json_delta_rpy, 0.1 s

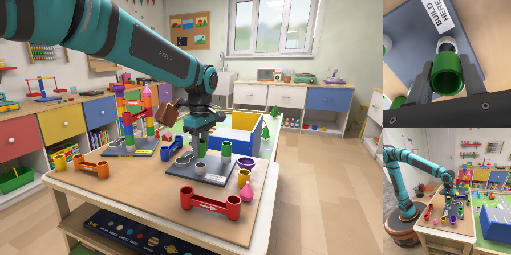R 641 144 862, 0 0 -100, -99 -17 0, 35. Camera 221 -291 1151, 63 71 -33, 75 -67 -2

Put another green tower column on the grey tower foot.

{"arm": {"position": {"x": -0.5, "y": -0.5, "z": -7.8}, "grip": 0.23}}
